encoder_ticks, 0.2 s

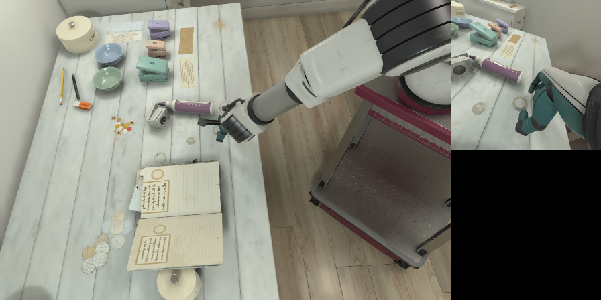R joints 6 53 -34 109 -28 30 148, 672 -503 777, 18 -24 -95, -82 -57 -1, 27, tips 16 18 106, 16 76 107, 6 44 74, -10 40 66. Camera 1020 -100 1552, -33 -38 -86, -66 75 -7
2115,2650,1663,3290,1726,2385,3733,27,16,18,106,16,76,107,6,44,74,-10,40,66

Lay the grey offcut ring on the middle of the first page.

2126,2679,1658,3281,1726,2360,3735,27,15,17,106,16,77,107,6,44,73,-10,40,66
